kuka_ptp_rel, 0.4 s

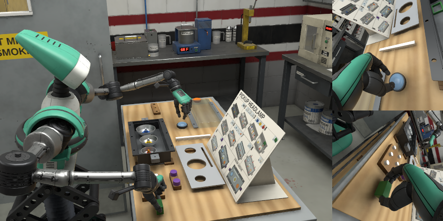R joints 64 108 -65 114 137 -60 -107, 385 -389 44, 36 1 -93, -3 100 0, 38, tips 15 20 124, 24 73 125, 7 73 125, -9 40 59, -21 40 54. L joints 72 48 -45 82 89 -78 -35, 597 227 75, 1 0 -100, -51 86 -1, 10, tips 15 -29 125, 15 -64 125, 7 -44 74, -10 -40 66, -21 -39 59. Torso joints 209. Base. Camera 293 -1270 773, 14 91 -40, 99 -16 -3

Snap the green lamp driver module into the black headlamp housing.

R: PTP_REL {A1 1.21, A2 -2.38, A3 9.32, A4 5.96, A5 -3.46, A6 -1.46, A7 14.42}
R: GRIP(23.4)
R: SET_ring({ring_x -0.4, ring_y 0.8, ring_z -0.9})
R: SET_little({little_x -0.3, little_y 0.8, little_z -1.5})
L: PTP_REL {A1 0.04, A2 -0.09, A3 -0.04, A4 -0.13, A5 -0.03, A6 -0.01, A7 -0.04}
